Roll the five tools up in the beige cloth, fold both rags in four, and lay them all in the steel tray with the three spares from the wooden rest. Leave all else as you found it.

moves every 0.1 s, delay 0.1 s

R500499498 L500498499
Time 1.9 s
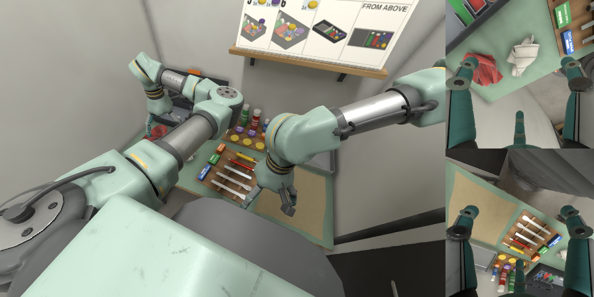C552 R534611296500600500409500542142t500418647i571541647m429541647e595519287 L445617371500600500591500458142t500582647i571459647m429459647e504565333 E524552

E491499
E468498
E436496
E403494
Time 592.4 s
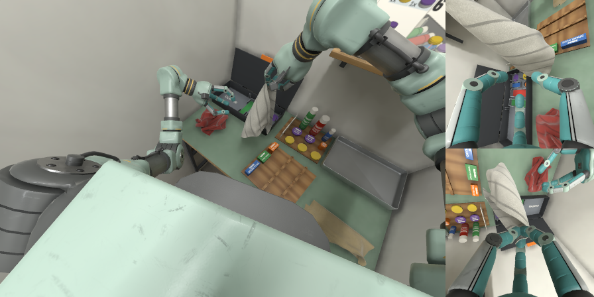C561 R540579356486589544464455582000t500495648i506503648m491507648e602548292 L505615369588547493475535410048t500531647i527484647m472484647e452619310 E522560

hold
hold
hold
hold
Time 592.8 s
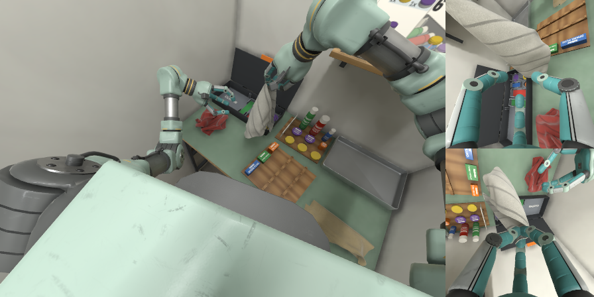C561 R540579356486589544464455582000t500495648i506503648m491507648e602548292 L505615369588547493475535410048t500531647i527484647m472484647e452619310 E522560

hold
hold
hold
hold
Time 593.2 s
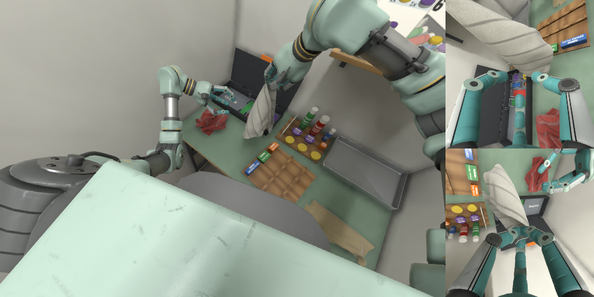C561 R540579356486589544464455582000t500495648i506503648m491507648e602548292 L505615369588547493475535410048t500531647i527484647m472484647e452619310 E522560

hold
hold
hold
hold
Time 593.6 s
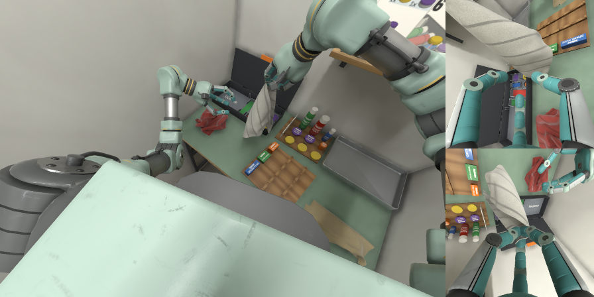C561 R540579356486589544464455582000t500495648i506503648m491507648e602548292 L505615369588547493475535410048t500531647i527484647m472484647e452619310 E522560

hold
hold
hold
hold
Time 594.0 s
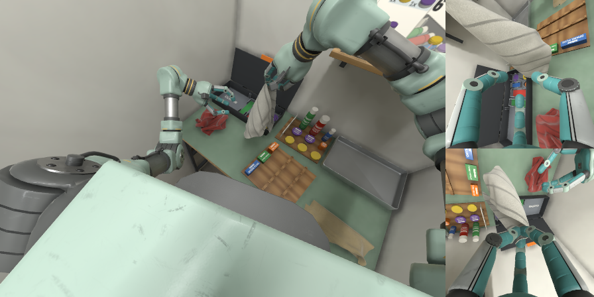C561 R540579356486589544464455582000t500495648i506503648m491507648e602548292 L505615369588547493475535410048t500531647i527484647m472484647e452619310 E522560

hold
hold
R501498499500501501500
R500498501500506503500
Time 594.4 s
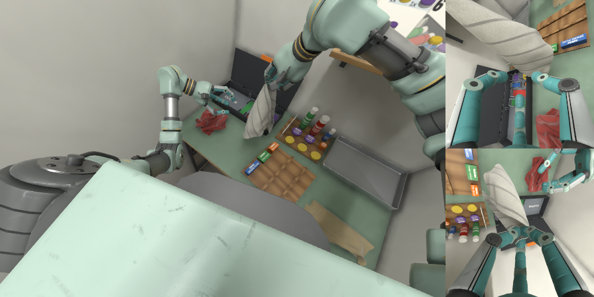C561 R540579356486589544464455582000t500495648i506503648m491507648e602548292 L505615369588547493475535410048t500531647i527484647m472484647e452619310 E522560

R499496504499511505500
R498496507498515507500e492501505
R498495508498516508500
R498495508498517508500
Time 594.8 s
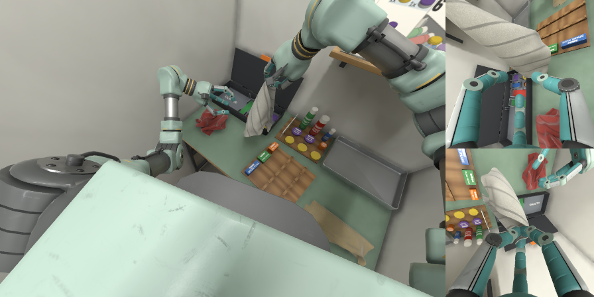C561 R540578358487589544477454586000t500495648i506503648m491507648e601547292 L505615369588547493475535410048t500531647i527484647m472484647e452619310 E522560

R499495508498517508500
R499495508498517508500 L500499498
R499494508498517508500
R498494508498517508500
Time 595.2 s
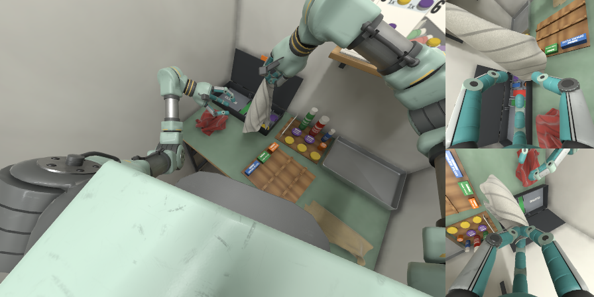C561 R539578361487589544498455589000t500495648i506503648m491507648e600547294 L505616369588547493475535410048t500531647i527484647m472484647e453620310 E522560

R498494508498517508500
R499495508498517509500
R499495508498517509500
R499495508498517508500
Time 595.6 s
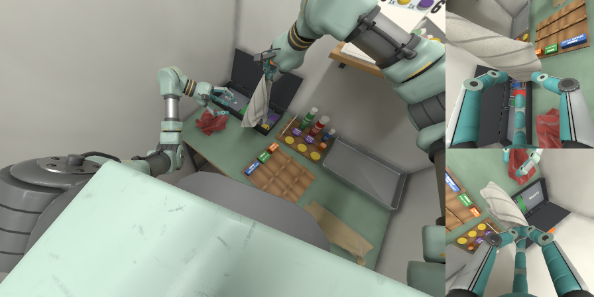C561 R539576365487589544520459589000t500495648i506503648m491507648e598545295 L505616369588547493475535410048t500531647i527484647m472484647e453620310 E522560

R498494508498517508500
R498494507498517508500
R499495507498517508500
R499495508498517508500
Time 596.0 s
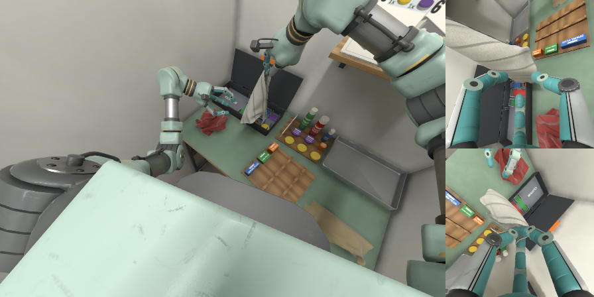C561 R538575368488589544540464584000t500495648i506503648m491507648e595543296 L505616369588547493475535410048t500531647i527484647m472484647e453620310 E522560

R499494508498517508500
R498494508498517508500
R499494508498517508500
R499495508498517509500
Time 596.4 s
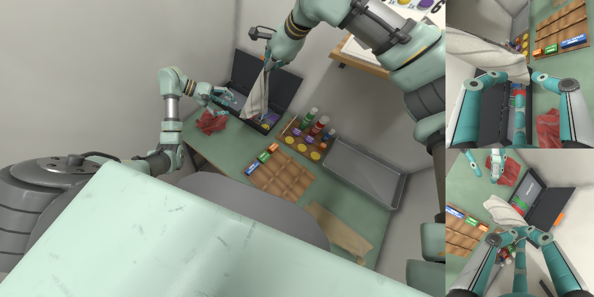C561 R537574371488589544559470575000t500495648i506503648m491507648e593540297 L505616369588547493475535410048t500531647i527484647m472484647e453620310 E522560

R499495508498517509500
R498495507498517508500
R498495507498516508500
R499495504498512505500
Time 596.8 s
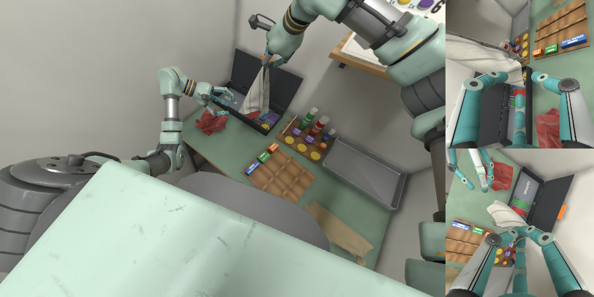C561 R537573374488589544575479563000t500495648i506503648m491507648e590539298 L505616369588547493475535410048t500531647i527484647m472484647e453620310 E522560

hold
hold
R501499498
hold
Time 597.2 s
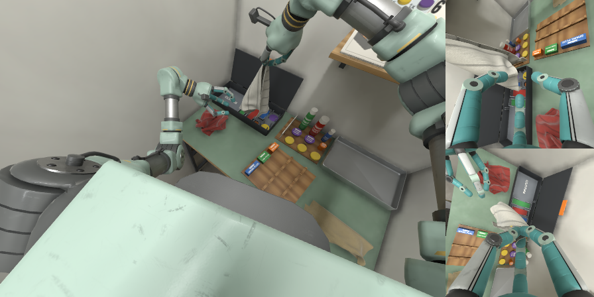C561 R536572375489589544580482557000t500495648i506503648m491507648e589537299 L505616369588547493475535410048t500531647i527484647m472484647e453620310 E522560

hold
hold
hold
hold
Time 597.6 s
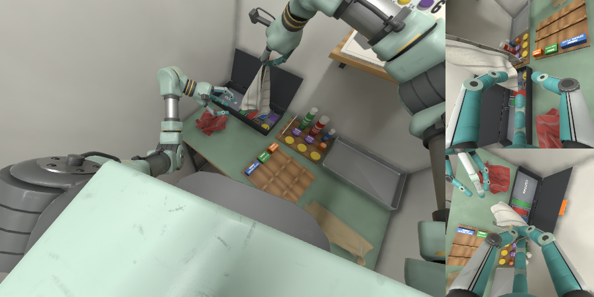C561 R536572375489589544580482557000t500495648i506503648m491507648e589537299 L505616369588547493475535410048t500531647i527484647m472484647e453620310 E522560

hold
hold
hold
hold
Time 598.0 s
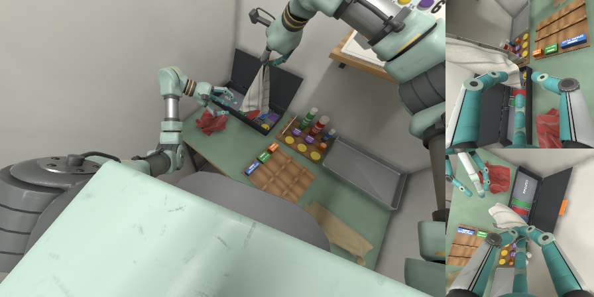C561 R536572375489589544580482557000t500495648i506503648m491507648e589537299 L505616369588547493475535410048t500531647i527484647m472484647e453620310 E522560

hold
hold
hold
hold
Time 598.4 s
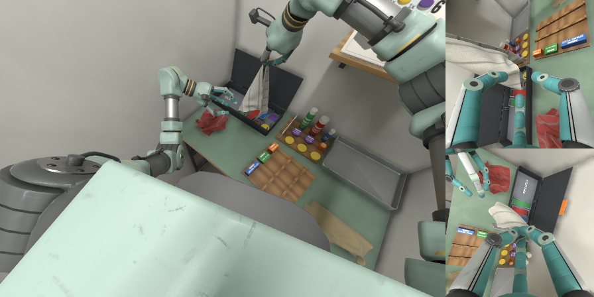C561 R536572375489589544580482557000t500495648i506503648m491507648e589537299 L505616369588547493475535410048t500531647i527484647m472484647e453620310 E522560

hold
hold
hold
hold
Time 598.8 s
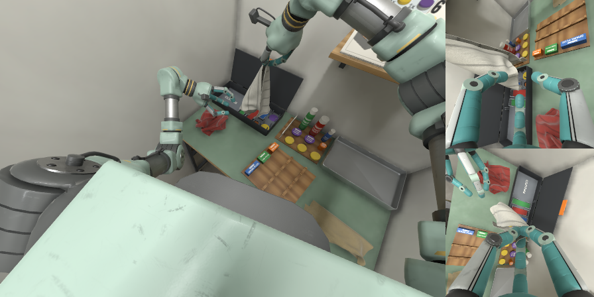C561 R536572375489589544580482557000t500495648i506503648m491507648e589537299 L505616369588547493475535410048t500531647i527484647m472484647e453620310 E522560

hold
hold
hold
hold
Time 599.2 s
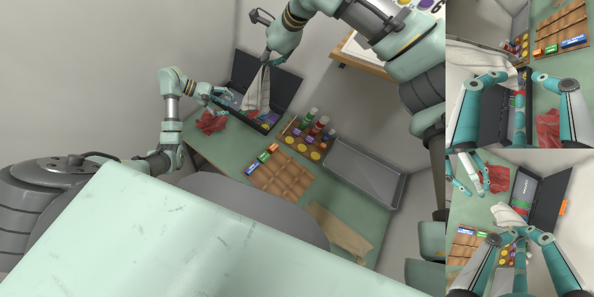C561 R536572375489589544580482557000t500495648i506503648m491507648e589537299 L505616369588547493475535410048t500531647i527484647m472484647e453620310 E522560

hold
hold
hold
hold
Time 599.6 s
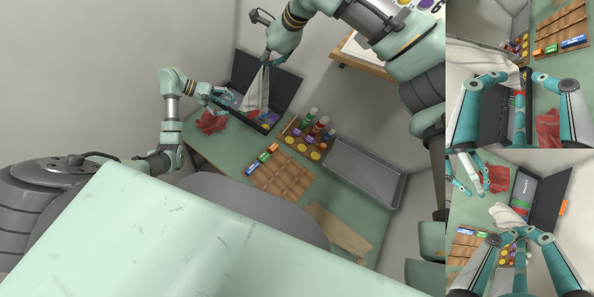C561 R536572375489589544580482557000t500495648i506503648m491507648e589537299 L505616369588547493475535410048t500531647i527484647m472484647e453620310 E522560

hold
hold
hold
hold
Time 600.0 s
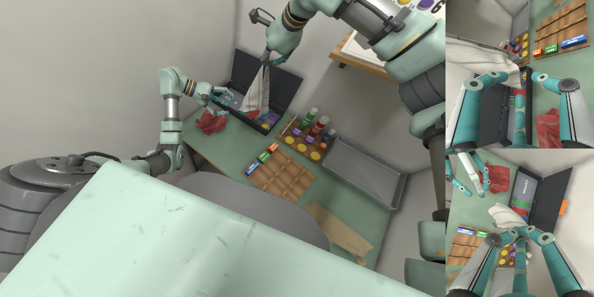C561 R536572375489589544580482557000t500495648i506503648m491507648e589537299 L505616369588547493475535410048t500531647i527484647m472484647e453620310 E522560

hold
hold
hold
hold
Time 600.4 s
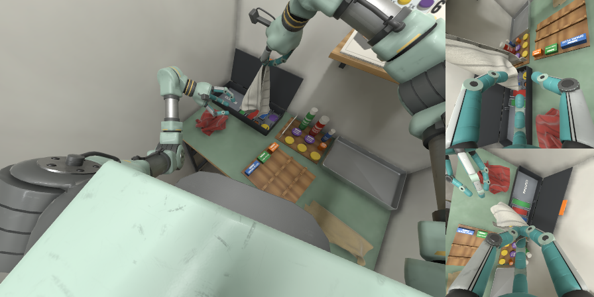C561 R536572375489589544580482557000t500495648i506503648m491507648e589537299 L505616369588547493475535410048t500531647i527484647m472484647e453620310 E522560

hold
hold
hold
hold
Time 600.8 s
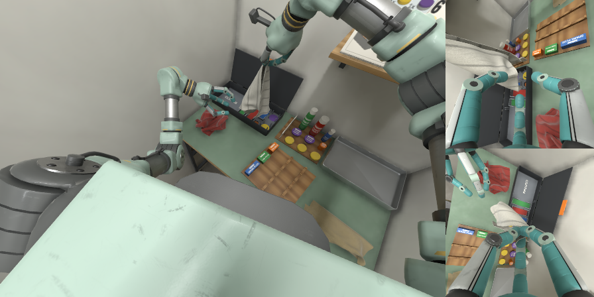C561 R536572375489589544580482557000t500495648i506503648m491507648e589537299 L505616369588547493475535410048t500531647i527484647m472484647e453620310 E522560

hold
hold
hold
hold
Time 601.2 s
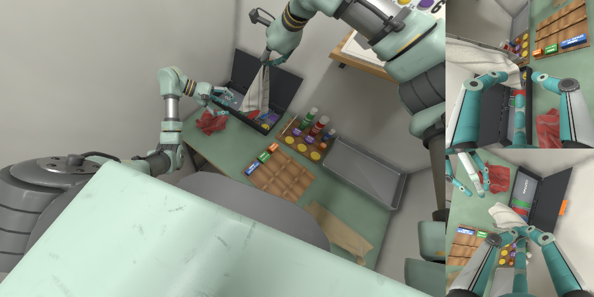C561 R536572375489589544580482557000t500495648i506503648m491507648e589537299 L505616369588547493475535410048t500531647i527484647m472484647e453620310 E522560

hold
hold
hold
L501500499499499502500
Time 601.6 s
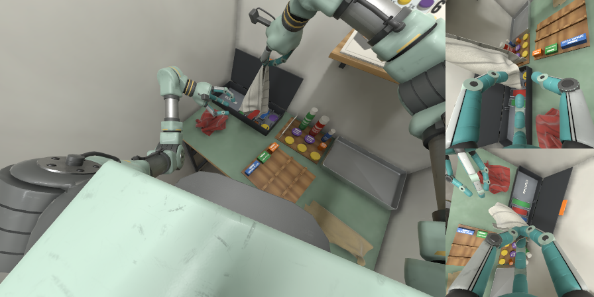C561 R536572375489589544580482557000t500495648i506503648m491507648e589537299 L505616369588547493475535410048t500531647i527484647m472484647e453620310 E522560

L501503500497497504500e499501504
L500507501496494507500
L500511502494491510500e494501502
L500514503492489513500e491500501
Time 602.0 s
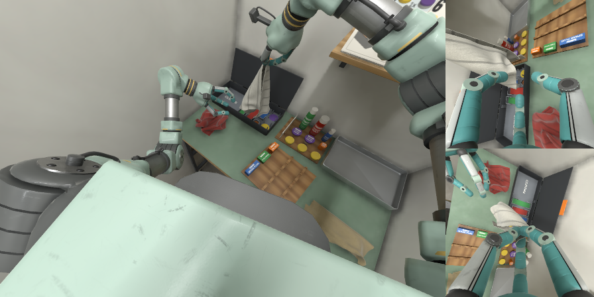C561 R536572375489589544580482557000t500495648i506503648m491507648e589537299 L505617370586551495477530408048t500531647i527484647m472484647e452620310 E522560

L499517505491485515500e488498501
L497521507491482517500e487499500
L496523508492479518500e486500499
L494525510494476518500e484500499
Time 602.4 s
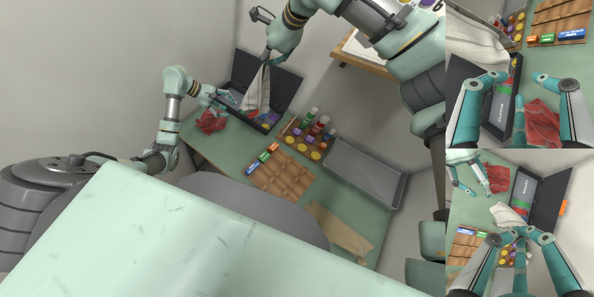C561 R536571375489589544580482557000t500495648i506503648m491507648e589537299 L504624372576565503489517402048t500532647i527484647m472484647e448620310 E522560

L493525511497474518500e482500498
L491525512500472517500e481500497
L490524512504471516500e480499497
L490522512507471514500e479499496
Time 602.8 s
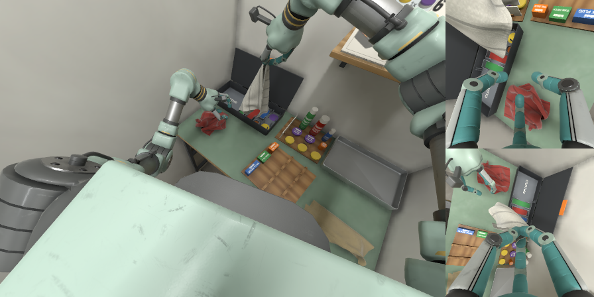C561 R536571375489589544580482557000t500495648i506503648m491507648e589537299 L501634377555580523519515403048t500532647i527484647m472484647e440620308 E522560

L491518511511473511500e477498496
L493514509514475508500e477498495
L496510507517478505500e476498495
L499506503519482502500e476498494
